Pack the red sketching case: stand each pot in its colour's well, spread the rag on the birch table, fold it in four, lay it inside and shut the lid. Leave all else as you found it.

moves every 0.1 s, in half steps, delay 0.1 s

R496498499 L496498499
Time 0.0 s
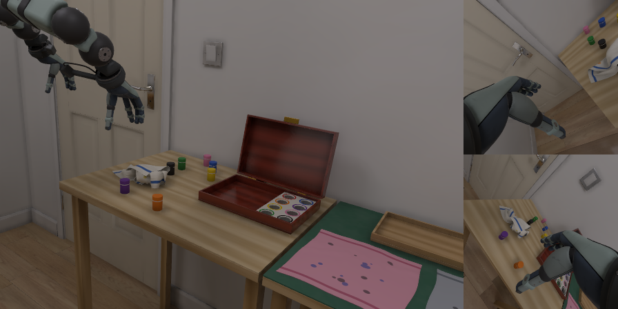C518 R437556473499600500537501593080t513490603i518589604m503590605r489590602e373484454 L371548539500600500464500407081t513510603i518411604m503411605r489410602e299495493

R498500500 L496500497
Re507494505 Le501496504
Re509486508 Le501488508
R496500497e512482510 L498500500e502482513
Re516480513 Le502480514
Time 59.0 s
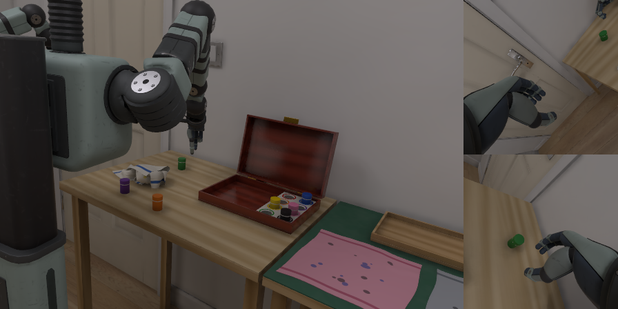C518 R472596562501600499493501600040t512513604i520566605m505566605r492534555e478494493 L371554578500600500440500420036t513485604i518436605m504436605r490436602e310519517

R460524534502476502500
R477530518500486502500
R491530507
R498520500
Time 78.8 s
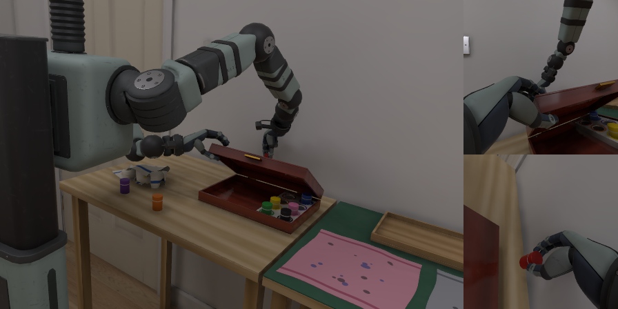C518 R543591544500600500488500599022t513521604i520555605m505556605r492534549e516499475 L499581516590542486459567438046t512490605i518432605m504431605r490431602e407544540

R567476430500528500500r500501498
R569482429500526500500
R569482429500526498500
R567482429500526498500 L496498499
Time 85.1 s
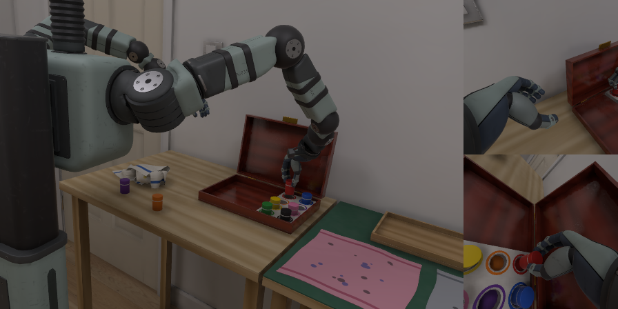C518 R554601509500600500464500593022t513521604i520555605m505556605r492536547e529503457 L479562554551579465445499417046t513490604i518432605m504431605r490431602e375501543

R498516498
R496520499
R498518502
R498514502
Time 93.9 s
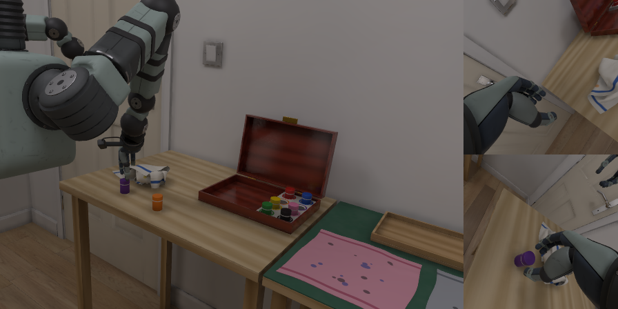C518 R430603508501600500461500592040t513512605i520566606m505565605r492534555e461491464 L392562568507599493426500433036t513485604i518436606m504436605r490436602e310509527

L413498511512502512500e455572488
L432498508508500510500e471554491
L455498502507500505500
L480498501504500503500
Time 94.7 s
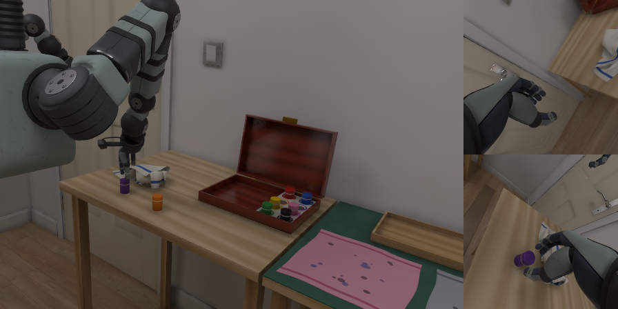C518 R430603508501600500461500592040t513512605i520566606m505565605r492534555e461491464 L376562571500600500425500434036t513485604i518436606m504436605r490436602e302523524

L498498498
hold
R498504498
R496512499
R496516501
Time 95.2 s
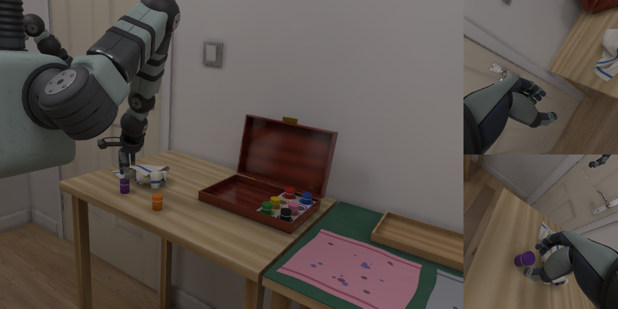C518 R430604508501600500461500592040t513512605i520566606m505565605r492534555e461491465 L376562571500600500425500434036t513485604i518436606m504436605r490436602e302523524

R495516503502498502500
R496512501e511518506
R498504498500500500500e508510501
R500500498
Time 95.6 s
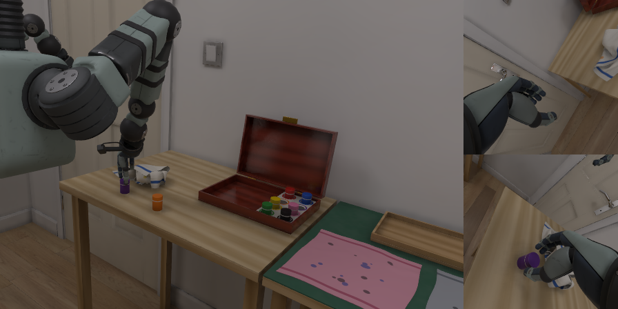C518 R429607509500600500461500592040t513512605i520566606m505565605r492534555e462495466 L376562571500600500425500434036t513485604i518436606m504436605r490436602e302523524

hold
hold
R500504498t500504500i500496500m500497500
R500508498t500505500i500494500m500495500
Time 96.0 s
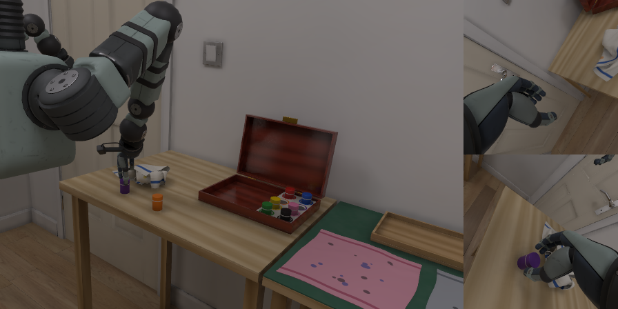C518 R429608509500600500461500592039t513513605i520565606m505565605r492534555e462496467 L376562571500600500425500434036t513485604i518436606m504436605r490436602e302523524

Rt500505500i500494500
Rt500505500i500494500m500495500
Rt500505500i500494500m500495500 L501498496
Rt499505500i500494500m500495500
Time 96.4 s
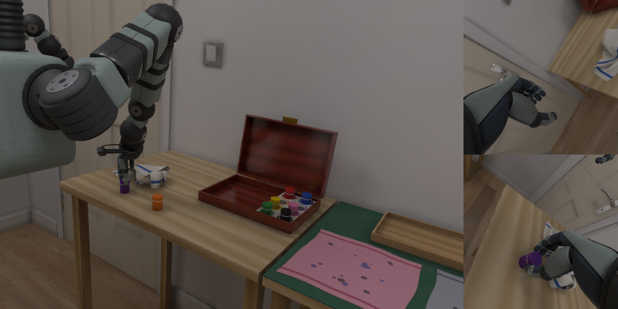C518 R429608509500600500461500592026t513519605i520557606m505559605r492534555e462496467 L376562571500600500425500434036t513485604i518436606m504436605r490436602e302523524

Rt499502500m500495500
Rt500500499i500499499m500495500
Rt501507498i499496498m500499499
Rt502514497i499494498m500498498r500500498
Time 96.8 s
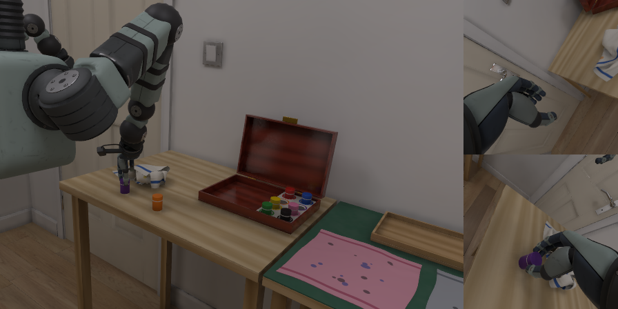C518 R429608509500600500461500592024t513518605i520555605m506555605r492534555e462496467 L376562571500600500425500434036t513485604i518436606m504436605r490436602e302523524

R501496496
R501480496t501512498m500496499r500500497
R503460496i499493499
R513438496500502500500r500500498
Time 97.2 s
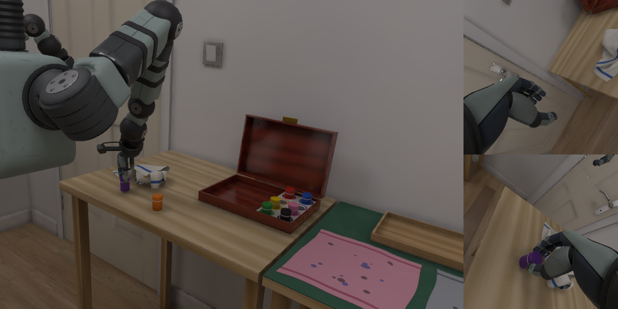C518 R429606509500600500461500592022t513521604i521555605m506556605r492534553e462495466 L376562571500600500425500434036t513485604i518436606m504436605r490436602e302523524

R525424494500506500500m499495498r500500498
R544436489500516500500t501512497i498492498r500500498
R565462487500530500500r500500498
R582484486500536500500r500500498
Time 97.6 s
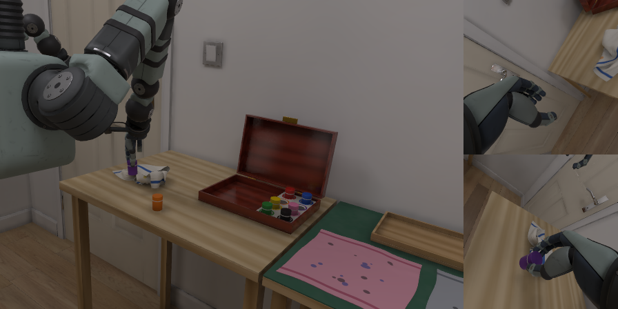C518 R439591508500600500473500596022t513521605i520555606m505556605r492534550e464482454 L376562571500600500425500434036t513485604i518436606m504436605r490436602e302523524

R590494487500536500500t501513497r500501498
R592498486500536500500m500495498
R592498484500536498500r500501499
R592498484502536498500r500501499
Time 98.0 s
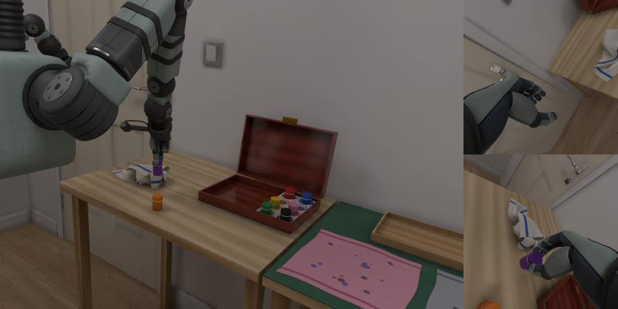C518 R459591505500600500500500600022t513521605i520555606m505556605r492535548e470480448 L376562571500600500425500434036t513485604i518436606m504436605r490436602e302523524

R592498486502536500500
R594498486500536500500t501514496i499491497r500501499
R594498486500536500500
R592498484500538500500t501515496m500494498
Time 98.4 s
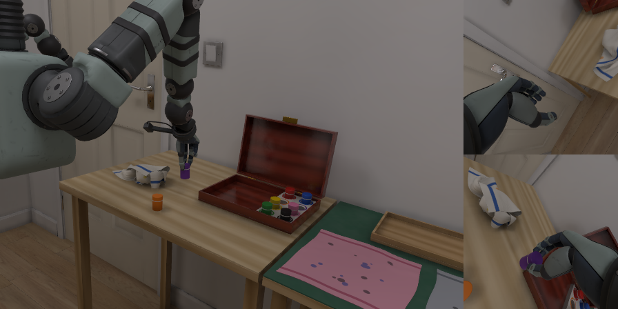C518 R477591503500600500525500597022t512521605i520555606m505556605r492536547e475481445 L376562571500600500425500434036t513485604i518436606m504436605r490436602e302523524

R592498484500538500500
R592498486500536498500
R592498486500536498500
R592498486500536500500
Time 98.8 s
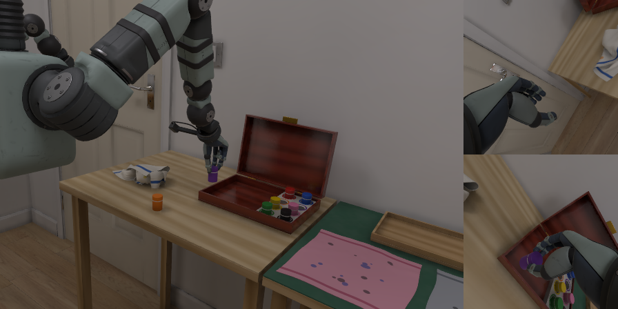C518 R497591500500600500551500586022t512521604i520555606m505556605r492536547e479482442 L376562571500600500425500434036t513485604i518436606m504436605r490436602e302523524

R592498486502536500500
R592498484502536500500
R592498484500536498500
R592496486500536498500
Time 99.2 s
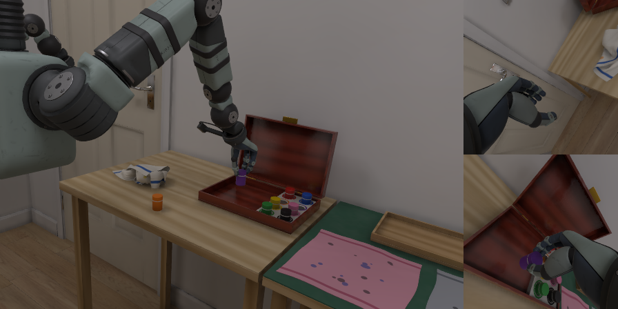C518 R518591497500600500573500569022t512521604i520555606m505556605r492536547e484485440 L376562571500600500425500434036t513485604i518436606m504436605r490436602e302523524

R590498485500536500500
R592498486502536500500
R592498486502536500500
R588500485500538500500
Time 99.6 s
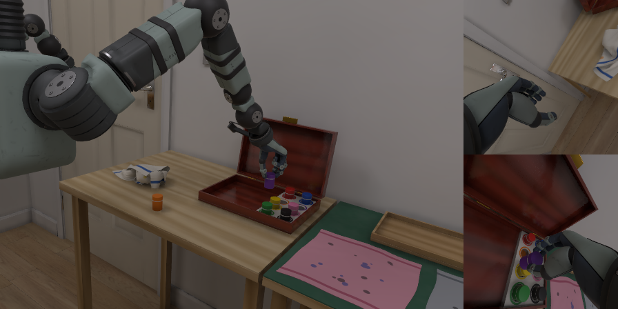C518 R541591494499600500590500543022t512521604i520555606m505556605r492536547e489492442 L376562571500600500425500434036t513485604i518436606m504436605r490436602e302523524

R584504486500536498500
R571520490500528498500
R554534491500522500500
R532540493
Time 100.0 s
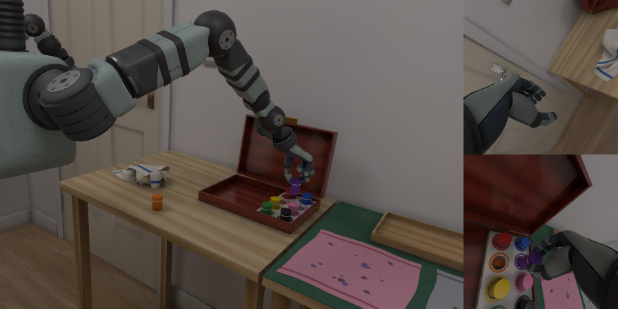C518 R557595491500600500598500521022t512521604i520555606m505556605r492536547e493502447 L376562571500600500425500434036t513485604i518436606m504436605r490436602e302523524

R511536496
R501520496
hold
hold
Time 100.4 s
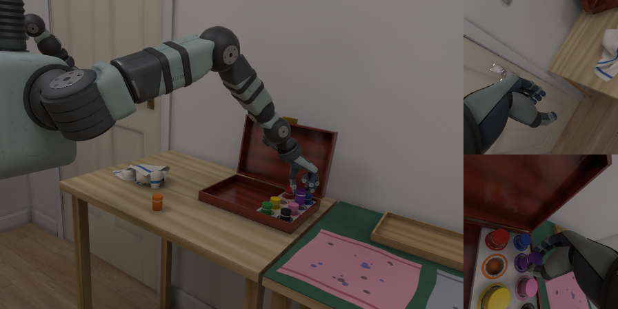C518 R559600491500600500598500520022t512521604i520555606m505556605r492536547e494506448 L376562571500600500425500434036t513485604i518436606m504436605r490436602e302523524

hold
hold
R502508498502502500500
R504516499
R503522496500500500500
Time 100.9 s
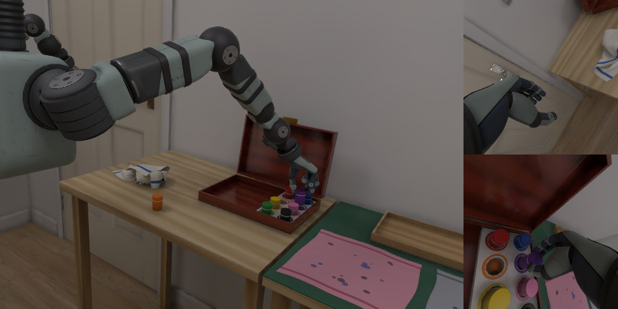C518 R559602491500600500598500519022t512521604i520555606m505556605r492536547e495508448 L376562571500600500425500434036t513485604i518436606m504436605r490436602e302523524

R500522498
R500520498
R500516498
R498510498
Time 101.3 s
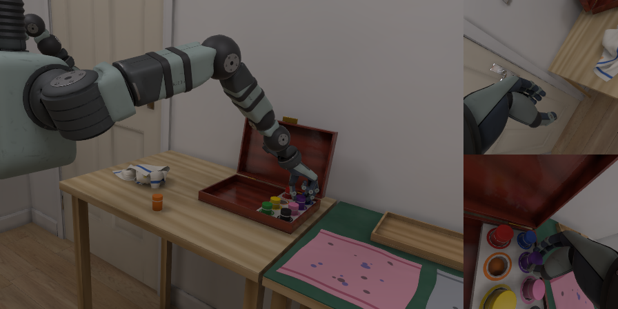C518 R560606491500600500598500519022t512521604i520555606m505556605r492536547e496512449 L376562571500600500425500434036t513485604i518436606m504436605r490436602e302523524

R498504498
hold
hold
Rt501508499i499496499m500497499
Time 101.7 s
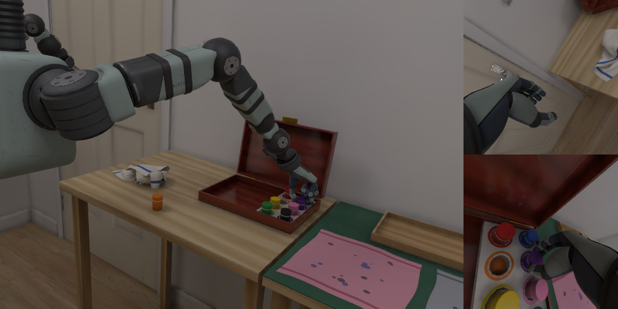C518 R560607491500600500598500519022t512521604i520555606m505556605r492536547e496512449 L376562571500600500425500434036t513485604i518436606m504436605r490436602e302523524

R500498498t500501500i500500501m500499500
Rt500499500i500501500m500501500
hold
R500498498t500499500i500501500m500501500
R498494498i500501500m500502500
R498476498t500496500i500505500m500505500
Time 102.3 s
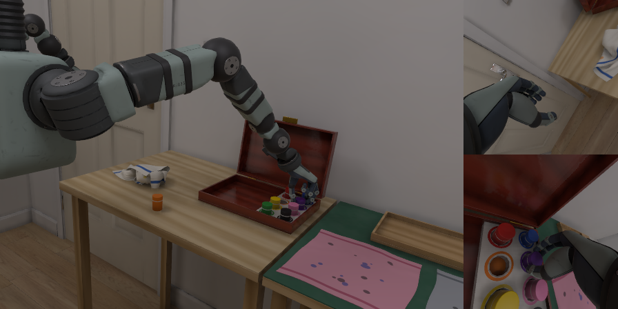C518 R560607491500600500598500519025t512519605i520556606m505557605r492536547e496512449 L376562571500600500425500434036t513485604i518436606m504436605r490436602e302523524

R496460497500498500500t501493499i500509499m500508500r500499504
R485450495500492500500t501495499r500498505
R471448493500484500500t501497500r500498506
R455466492500474500500r500499504
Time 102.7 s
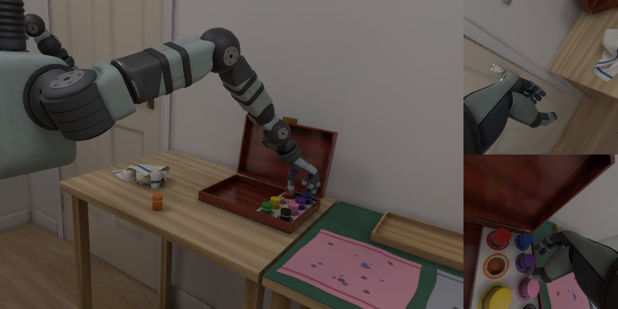C518 R558600491500600500598500522038t512513604i520564605m505564605r492535550e494505447 L376562571500600500425500434036t513485604i518436606m504436605r490436602e302523524

R444488492500466500500r500500503
R438498493500462500500r500500502
R438500495500462500500e499474473
R438500495500464500500t500501500e500478476
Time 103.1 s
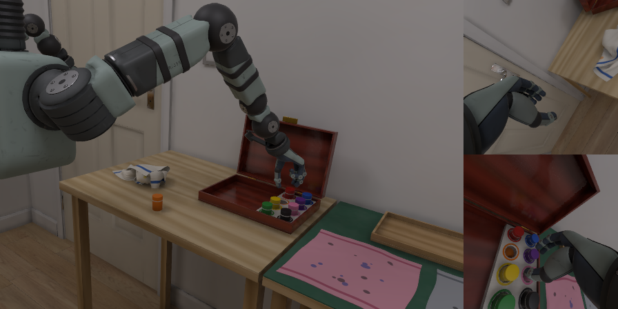C518 R545596490500600500588500548041t513512605i520566605m505566605r492534555e492494440 L376562571500600500425500434036t513485604i518436606m504436605r490436602e302523524

R438500493500464500500
R436500493500462500500
R436500493500462500500
R436500493498462500500
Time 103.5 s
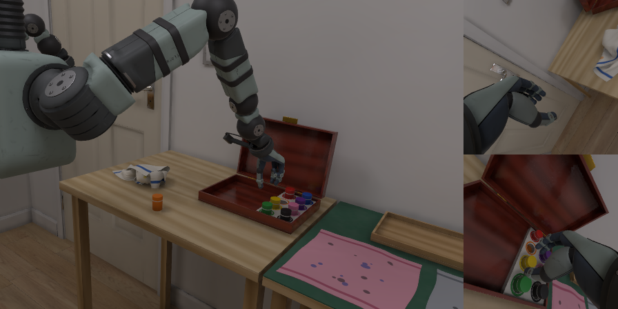C518 R532596489500600500573499568040t513513605i520566605m505566605r492534555e492490436 L376562571500600500425500434036t513485604i518436606m504436605r490436602e302523524

R436500493498462502500
R438500495500464502500
R438500495500464500500
R436500493500462500500
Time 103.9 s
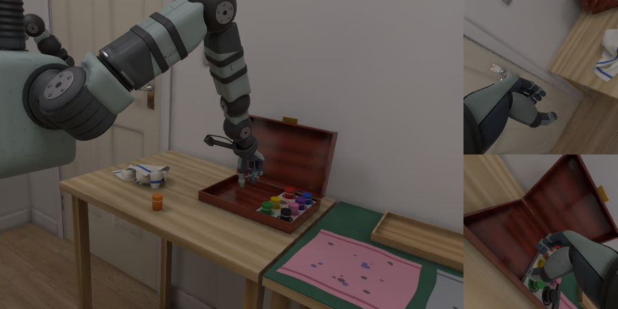C518 R516596489500600500548500588040t513513605i520566605m505566605r492534555e491487432 L376562571500600500425500434036t513485604i518436606m504436605r490436602e302523524

R436500493500462502500
R438500493500464502500
R438500493500464500500
R436500495500462500500
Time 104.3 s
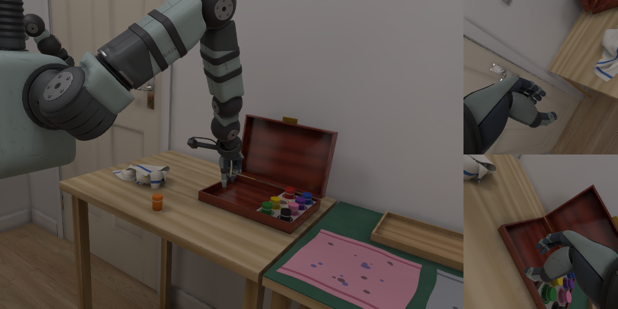C518 R502596488500600500521500598040t513513605i520566605m505566605r492534555e491486430 L376562571500600500425500434036t513485604i518436606m504436605r490436602e302523524

R436500495500462500500
R436500493500462500500
R438500493500462502500
R438500495500464502500
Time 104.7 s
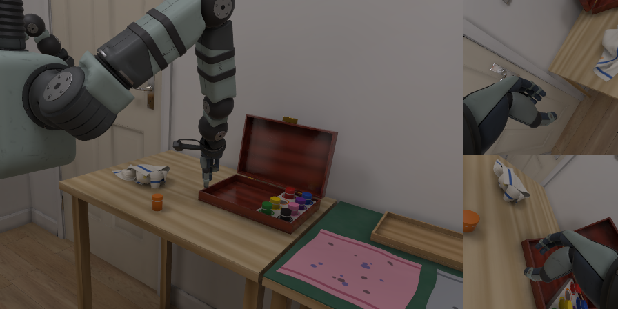C518 R488596487500600500491500600040t513513605i520566605m505566605r492534555e490485431 L376562571500600500425500434036t513485604i518436606m504436605r490436602e302523524

R436500493500464500500
R436500493500462500500
R436500493498462500500
R438500495500464500500
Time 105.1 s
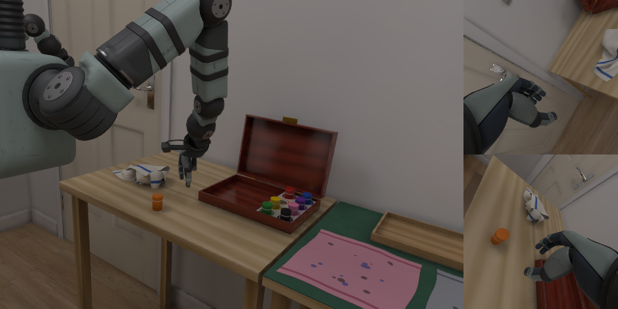C518 R474596486500600500463500593040t513513605i520566605m505566605r492534555e487485435 L376562571500600500425500434036t513485604i518436606m504436605r490436602e302523524

R440504494500464502500
R448512493500466502500
R458522495500472500500
R472530497500484500500
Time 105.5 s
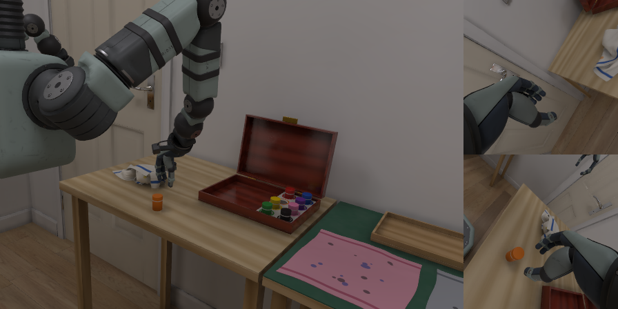C518 R462598485500600500440500580040t513513605i520566605m505566605r492534555e486487441 L376562571500600500425500434036t513485604i518436606m504436605r490436602e302523524

R486532498
R496520497
R500506498
hold
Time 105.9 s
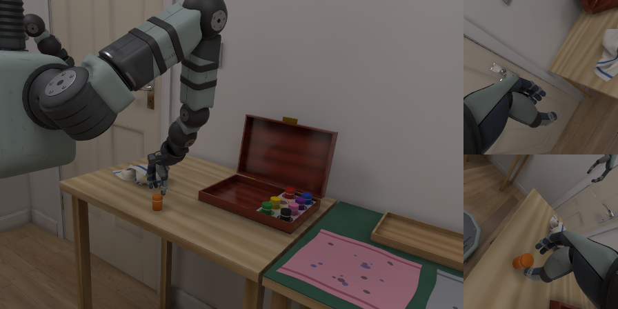C518 R459603485500600500437500578040t513513605i520566605m505566605r492534555e487491444 L376562571500600500425500434036t513485604i518436606m504436605r490436602e302523524

hold
hold
R499512496t500502500i500498500m501498500
R497526493t500505500i500495500m501495500
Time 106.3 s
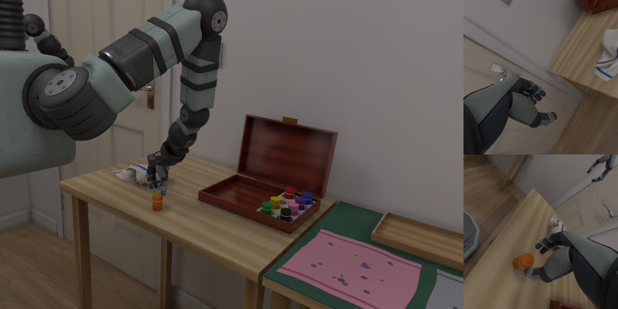C518 R459603485500600500437500578040t513513605i520566605m505566605r492534555e487492445 L376562571500600500425500434036t513485604i518436606m504436605r490436602e302523524

R499524496t500505500m500495500
R500516498t500505500i500495500m500495500
R498508498t500504500i500496500m500495500
R498502498t500504500i500496500m500495500
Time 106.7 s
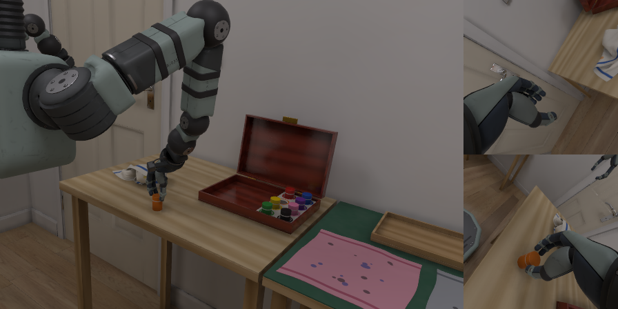C518 R458608485500600500437500578030t513518605i520561605m505561605r492534555e489495446 L376562571500600500425500434036t513485604i518436606m504436605r490436602e302523524

Rt500504500i500496500m500495500
R501500496t499500500i500496500m500497500
Rt500503499i499499500m500499499
Rt501509498i499498500m500497499r500500499
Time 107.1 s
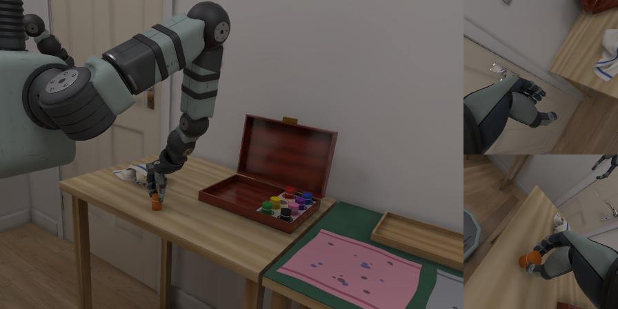C518 R458608485500600500437500578024t513520605i521557605m505556606r492534555e489495447 L376562571500600500425500434036t513485604i518436606m504436605r490436602e302523524

Rt501515496i499496499m500495498r500500497
Rt501516496i499494498m500493498
R500496498i499492498m499492497
R500482498r500500498
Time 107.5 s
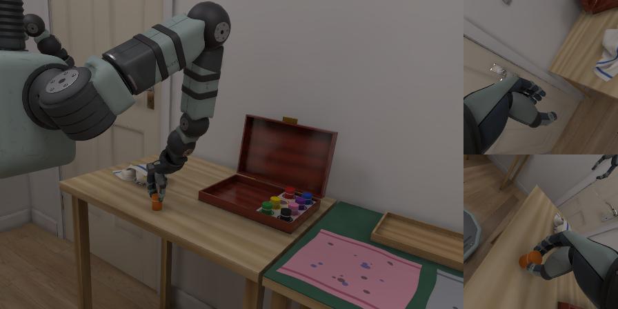C518 R458608485500600500437500578022t513522604i520557605m506556605r492534553e489495447 L376562571500600500425500434036t513485604i518436606m504436605r490436602e302523524

R502462498r500500498
R513438498i499493498r500500498
R526424501500502500500
R556438506500510500500r500500498
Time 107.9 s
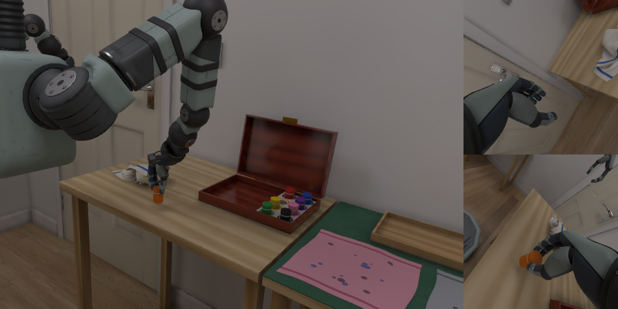C518 R460598485500600500437500578022t513522604i520556605m505556605r492534550e485485439 L376562571500600500425500434036t513485604i518436606m504436605r490436602e302523524

R583460511500518500500
R597482513500520500500
R603494514500520500500r500501499
R603498514500518500500
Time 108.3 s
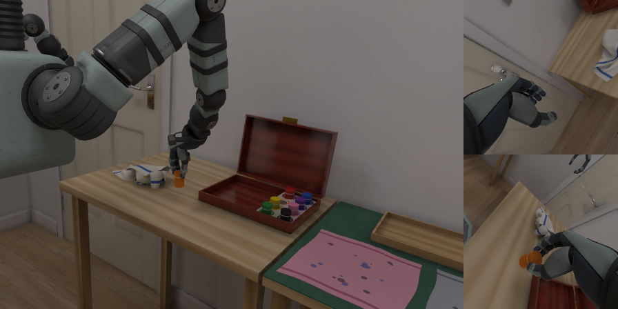C518 R478591488500600500448500585022t513522604i520556605m505556605r492534549e489484431 L376562571500600500425500434036t513485604i518436606m504436605r490436602e302523524

R601498514502518500500
R601498514502520500500
R601498514500520500500r500501499
R601498516500518500500
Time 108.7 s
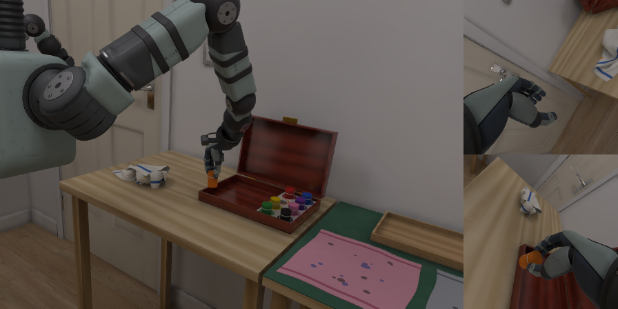C518 R501591491499600500460500592022t513522604i520556605m505556605r492535548e495490429 L376562571500600500425500434036t513485604i518436606m504436605r490436602e302523524

R601498516500518498500
R601498516500520498500
R599498515502520500500
R599498513502518500500
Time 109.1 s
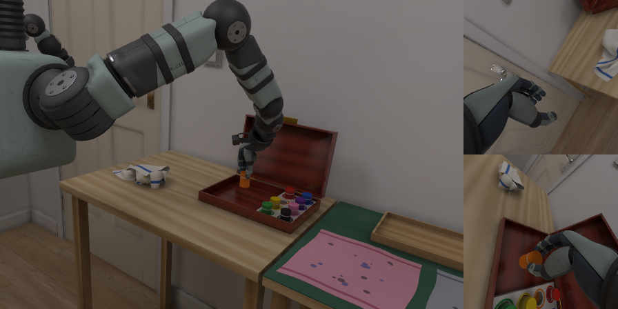C518 R524591495500600500474500597022t513522604i520556605m505556605r492536547e500499429 L376562571500600500425500434036t513485604i518436606m504436605r490436602e302523524

R599502513500518500500
R587518513500518500500
R571536512502514498500
R541542507502508498500
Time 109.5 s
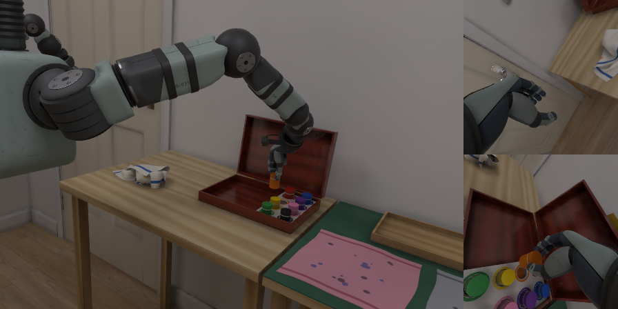C518 R542593498499600499486501599022t513522604i520556605m505556605r492536547e504509431 L376562571500600500425500434036t513485604i518436606m504436605r490436602e302523524

R514536500
R500518498
hold
hold
